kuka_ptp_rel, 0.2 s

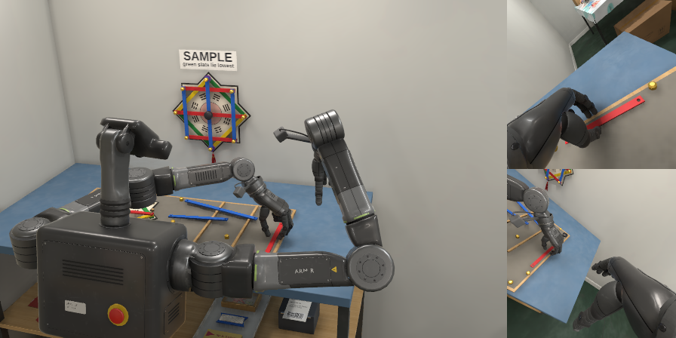R joints 104 80 -29 113 -86 115 -150, 365 -413 277, 0 0 -100, 100 0 0, 96, tips 15 -12 123, 21 106 124, 4 106 125, -13 107 122, -28 104 102. L joints 106 -16 -89 44 109 -61 -31, 543 -243 32, 0 2 -100, -4 100 2, 23, tips 15 -28 124, 23 -65 125, 6 -66 125, -10 -40 66, -22 -39 59. Torso joints 140. Base. Camera -836 -599 853, 88 27 -39, 28 -96 -3

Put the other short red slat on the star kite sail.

L: PTP_REL {A1 -0.43, A2 -0.04, A3 -0.08, A4 -0.03, A5 -0.28, A6 0.26, A7 -0.10}
L: GRIP(23.1)
